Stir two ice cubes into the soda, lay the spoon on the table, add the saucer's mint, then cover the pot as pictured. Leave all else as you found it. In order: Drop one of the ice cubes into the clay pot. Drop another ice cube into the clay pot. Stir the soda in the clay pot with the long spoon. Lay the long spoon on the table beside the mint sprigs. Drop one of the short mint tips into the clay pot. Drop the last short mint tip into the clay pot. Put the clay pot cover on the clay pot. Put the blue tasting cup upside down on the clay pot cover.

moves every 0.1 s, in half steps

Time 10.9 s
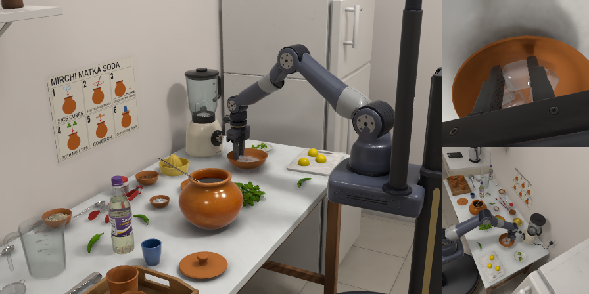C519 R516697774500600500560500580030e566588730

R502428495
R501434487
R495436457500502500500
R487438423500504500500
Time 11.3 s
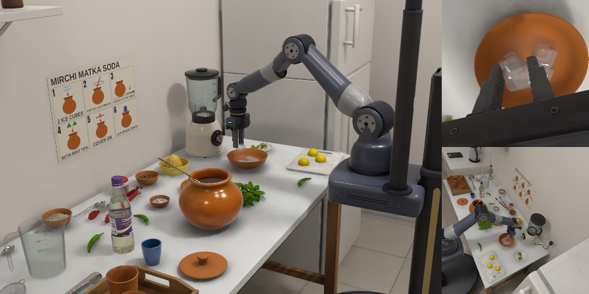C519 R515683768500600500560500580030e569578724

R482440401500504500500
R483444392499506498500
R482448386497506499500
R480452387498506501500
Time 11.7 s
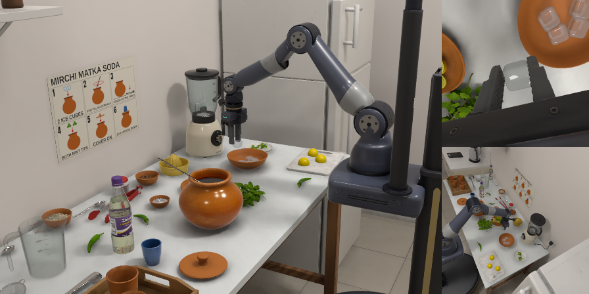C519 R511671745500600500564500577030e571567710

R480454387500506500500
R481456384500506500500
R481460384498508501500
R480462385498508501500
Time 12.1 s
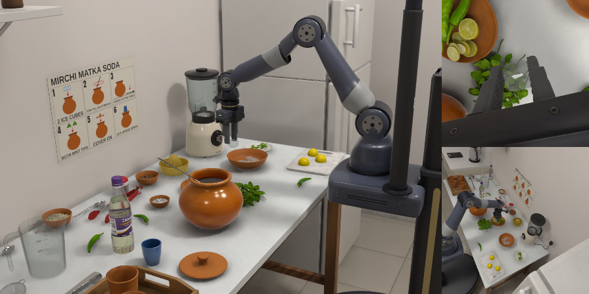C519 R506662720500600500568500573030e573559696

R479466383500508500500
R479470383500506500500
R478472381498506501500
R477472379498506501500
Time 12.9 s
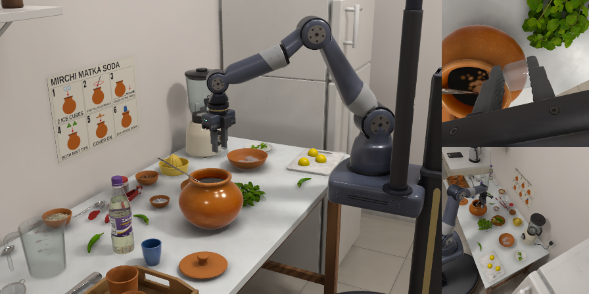C519 R495652668500600501575499567030e572557674

R479496387498506501500
R481500399498504501500
R488512425
R492522451
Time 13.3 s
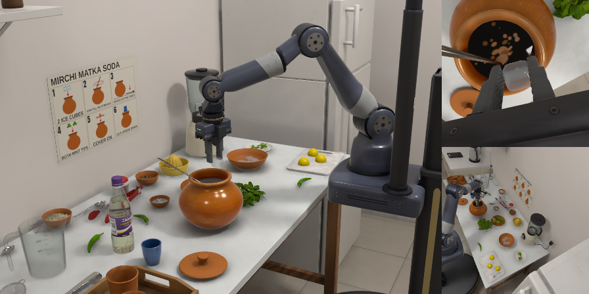C519 R491654648500600500576499565030e568562664

R495530478
R500530494
R503520501
hold
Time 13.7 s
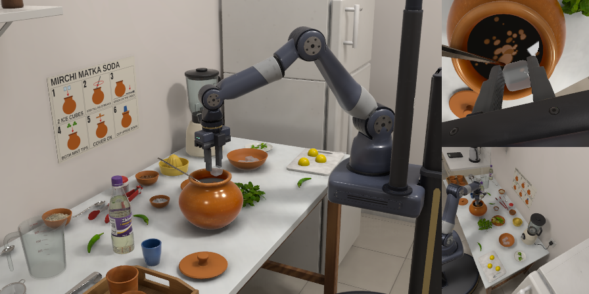C519 R491659646500600500576500565030e566564663

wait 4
R502498504
hold
hold
R503498501
hold
R503500501
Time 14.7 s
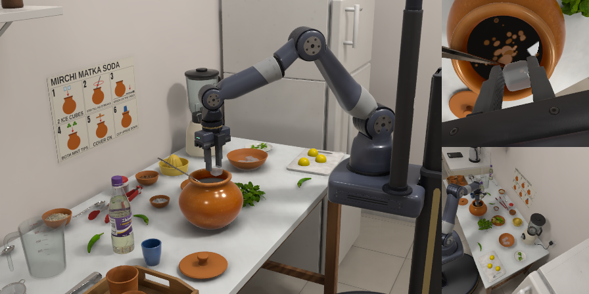C519 R491659647500600500576500565030e565564663

R497516499
R493534499
R494536500
R498524501
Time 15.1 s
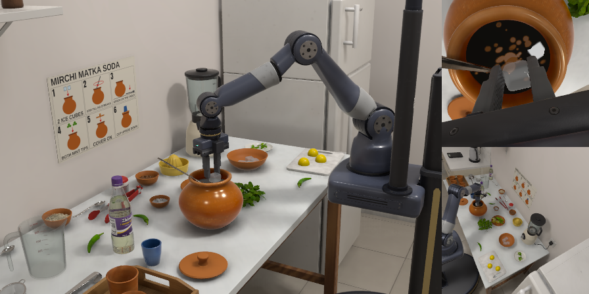C519 R489666646500600500576500565030e563567662

R503512501
hold
hold
hold
R503498501500500500510
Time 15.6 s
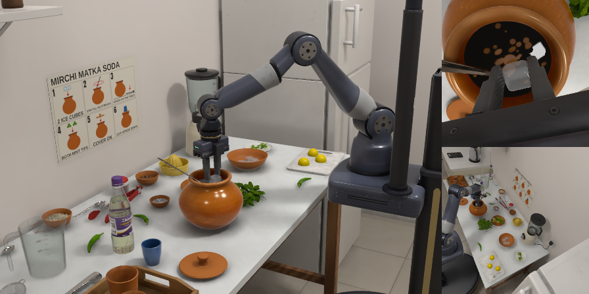C519 R489667646500600500576500565030e562568662

R503498501500500500509
hold
hold
R501484502
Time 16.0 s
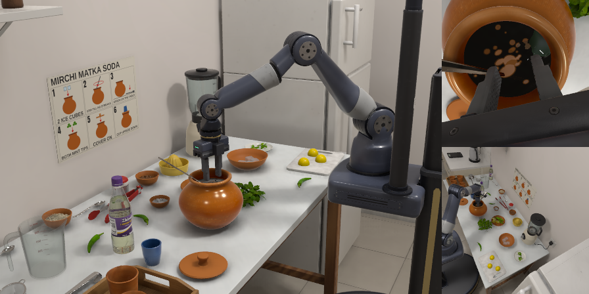C519 R489667646500600500576500565039e562568662

R501462502
R508452518
R519460551500502500500
R529474583500504500496
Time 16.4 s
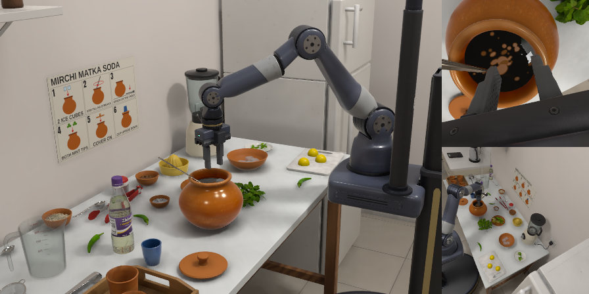C519 R492658653500600500577500564039e566563665

R535484604500504500500
R539492618500506500500
R538498621500508500500
R539502623500510500500
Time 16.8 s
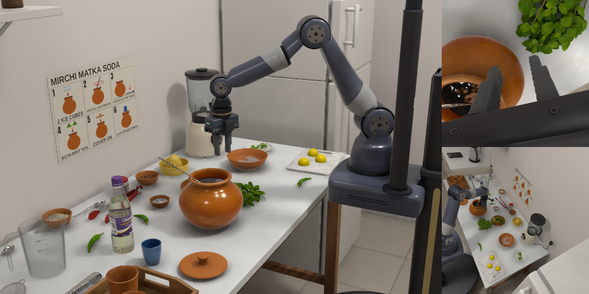C519 R499657678500600499580500560035e573557676

R540506624502510499500
R540510624502510499500
R538512621500510500500
R538516621500512500500
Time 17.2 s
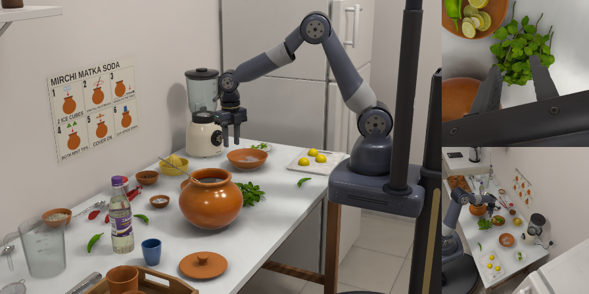C519 R508660705500600499584500554035e576555687

R535518620502512499500
R535522620502512499500
R535524620501510502500
R536526622501510502500
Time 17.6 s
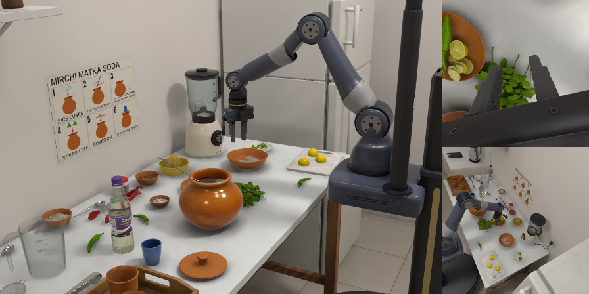C519 R515665731500600499589501546035e577557699

R535530620502510499500
R535534618502510499500
R535538618502510499500
R532540612500508500500
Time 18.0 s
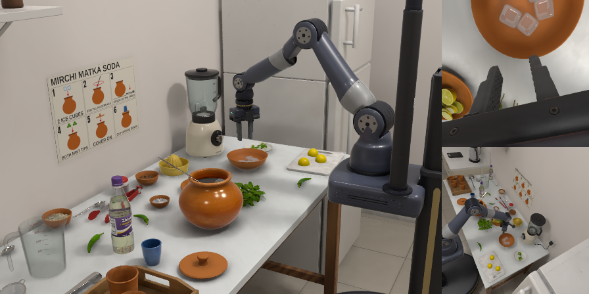C519 R522673757500600500592500540035e576563713

R529544605500508500500
R527546589
R519546566503502501500
R511540537503502501500
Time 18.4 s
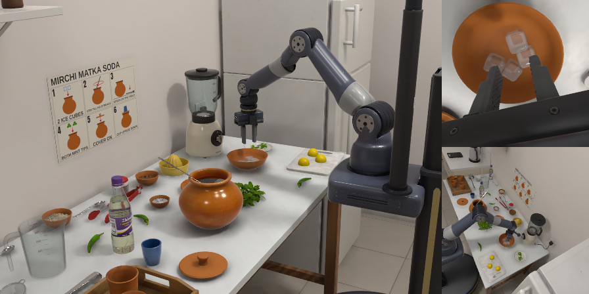C519 R527683774500600500593500537035e575573725

R505536513
R503526501
R501512497
hold
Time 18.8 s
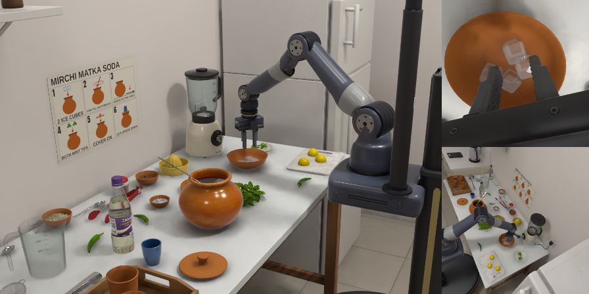C519 R527687775500600500593500536035e574576728

hold
R502498499
hold
R501498497
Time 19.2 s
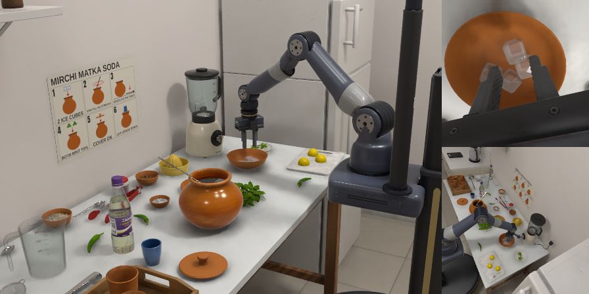C519 R527687775500600500593500536035e574576728

hold
hold
hold
R504524498
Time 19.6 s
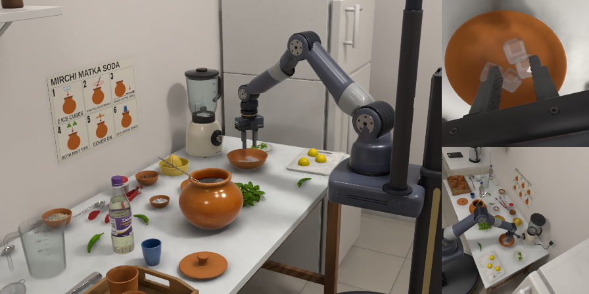C519 R527688774500600500593500536035e574576727

R504546498500498500500
R504550498
R502542499
R502534499
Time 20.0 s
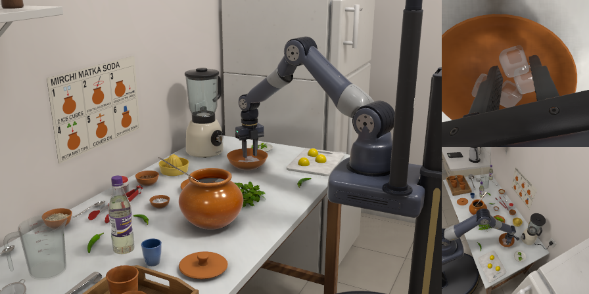C519 R528698774500600500593500537035e571581730

R500526500
R502516499
hold
hold
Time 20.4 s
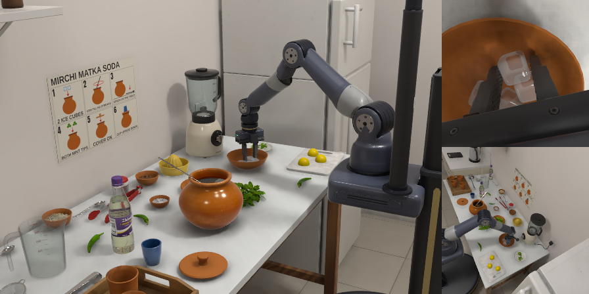C519 R528701774500600500593500537035e570584731

R502496499500500500489
hold
hold
hold
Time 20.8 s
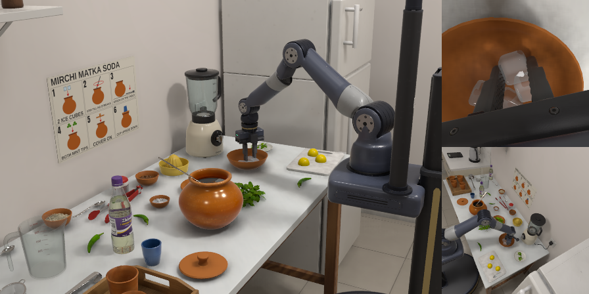C519 R528701774500600500593500537028e570584731

hold
hold
R502468499
R502440499
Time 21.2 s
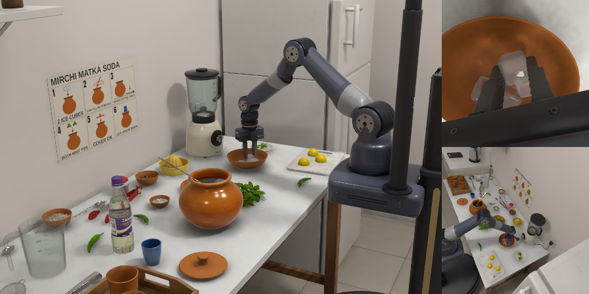C519 R528697774500600500593500537028e571582730

R500430496
R497436484
R487438453
R478440422
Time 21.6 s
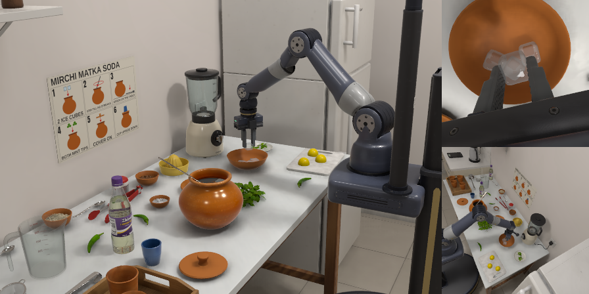C519 R525683768500600500593500537028e574573724

R471440401
R469442391
R468446388500502500500
R468450388
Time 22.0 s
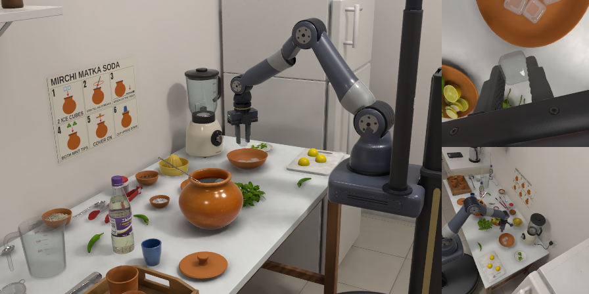C519 R518671744500600501593499536028e575563710

R467452386
R467454386498500501500
R467458386
R466460384
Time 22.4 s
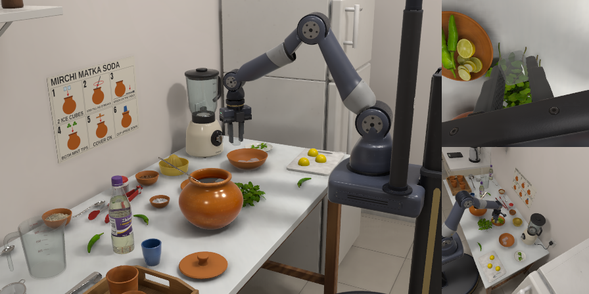C519 R511662720500600501593500536028e577557696

R465462382
R464464383
R464470383498502501500
R465474382
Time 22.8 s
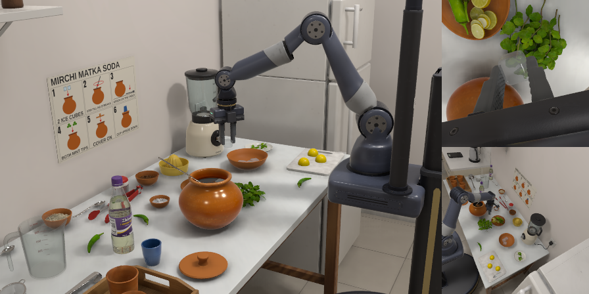C519 R502655694500600500594500535028e576555685

R465476380
R463482381500500500500
R463490381
R463498381
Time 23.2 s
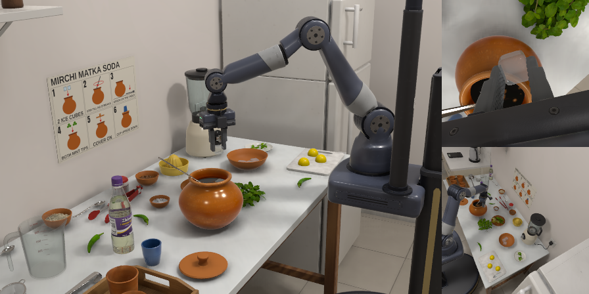C519 R494652668500600501594500535028e572558674

R466512388
R468528398
R479546435
R491558469498502501500
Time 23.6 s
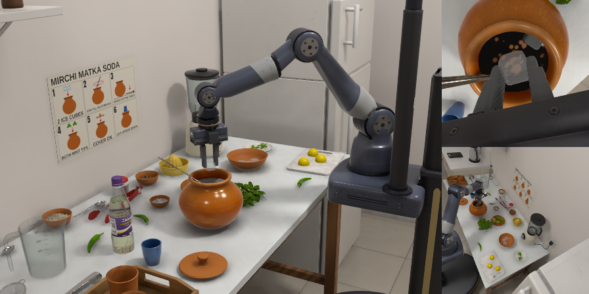C519 R487660649500600501594500535028e564565664

R499552492
R502540499
R503520501
hold
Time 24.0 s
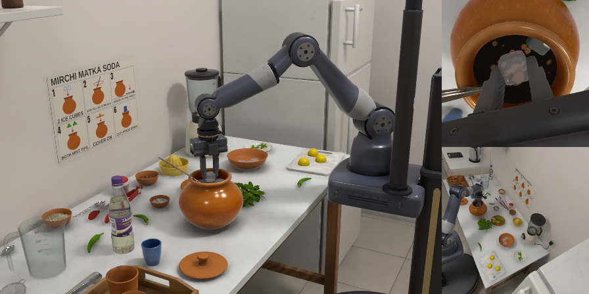C519 R487667649500600500594500534028e561569663

hold
hold
hold
hold
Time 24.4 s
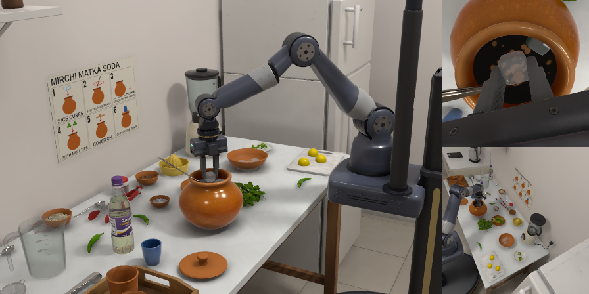C519 R487667649500600500594500534028e561569663

R502498504
hold
hold
hold
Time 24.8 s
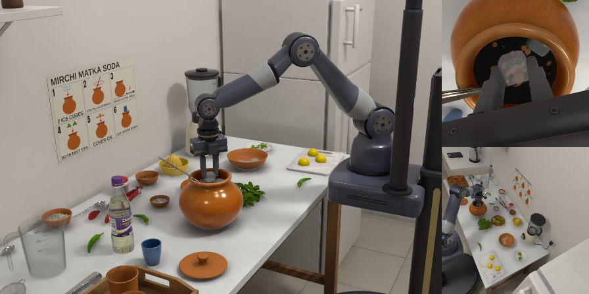C519 R487667649500600500594500534028e561569663

R503498501500500500510
R503498501500500500509
hold
hold
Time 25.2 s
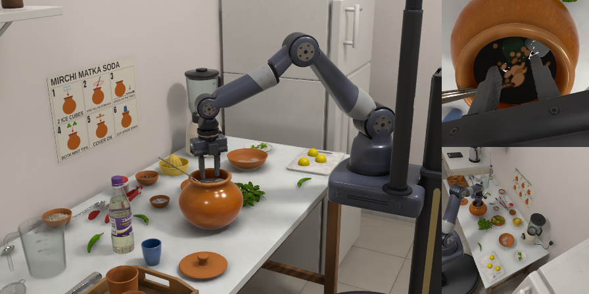C519 R487667649500600500594500534037e561569663

R503480501500498500500
R503448501501496502500
R496418502501482508500
R488398503504458516500
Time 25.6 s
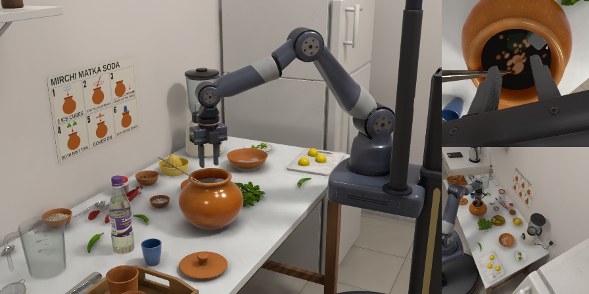C519 R486655649496600501590503544037e564565664

R473396503509442522500
R458408498512436523500
R439428495515434524500
R424450491516434523500
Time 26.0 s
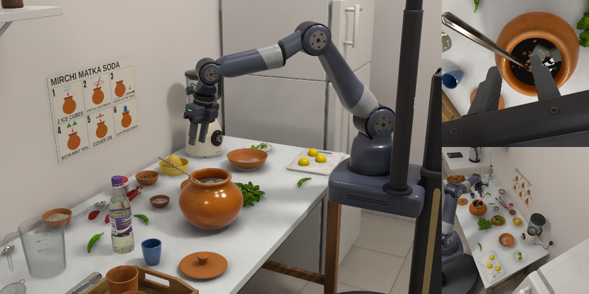C519 R475637648478597504558510581037e570560664

R414470486518436523500
R408490482520442522500
R419508484519452518500
R438524487514466513500
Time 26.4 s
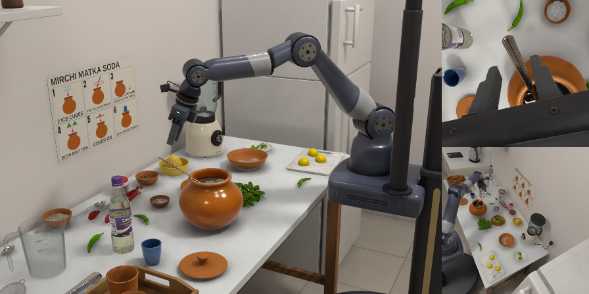C519 R457636645463593506521502598037e562568661

R464532491510480509500
R488534497
R500524500
R503510503
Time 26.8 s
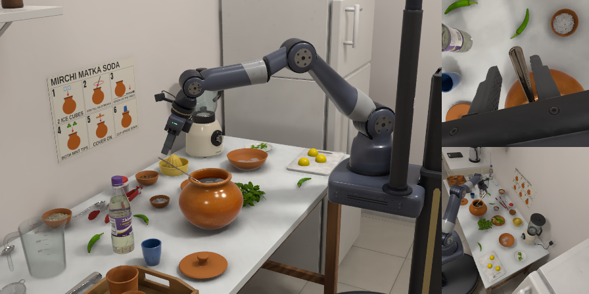C519 R454642644460592506515500599037e558572660

hold
R503498501
hold
hold
